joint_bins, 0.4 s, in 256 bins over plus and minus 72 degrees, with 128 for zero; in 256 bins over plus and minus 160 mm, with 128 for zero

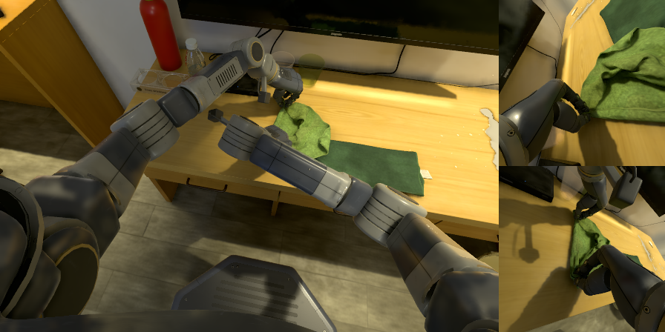R joints -7 47 -66 80 5 -106 95, 471 40 526, 0 0 -100, 87 -50 0, 0, tips 16 36 124, 22 50 125, 8 47 126, -12 47 121, -28 49 109. L joints 6 64 -57 35 79 -53 -63, 673 10 525, 19 -1 -98, -31 95 -7, 0, tips 15 -31 124, 21 -46 124, 7 -46 125, -13 -47 122, -27 -49 109. Torso joints 260. Camera 99 14 1104, 49 10 -87, 20 -98 0

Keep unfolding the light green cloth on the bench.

127 128 128 127 128 128 128 0 128 128 128 128 128 128 128 128 128 128 128 128 128 128 128 129 128 128 128 128 128 127 0 128 128 128 128 128 128 128 128 128 128 128 128 128 128 128 128
